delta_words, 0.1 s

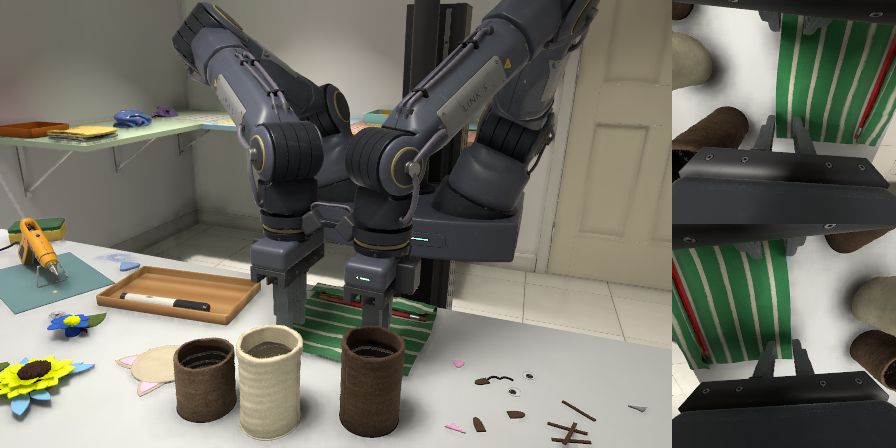R -56 329 582, 0 100 0, -40 0 -92, 24. L 53 329 535, 0 100 0, 40 0 92, 24. Base. Camera 1105, 0 32 95, 100 -1 0

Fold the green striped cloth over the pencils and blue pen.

R down 14 near 1 tipaway 0 open 5 L down 14 near 1 tipaway 0 open 5 B500500500
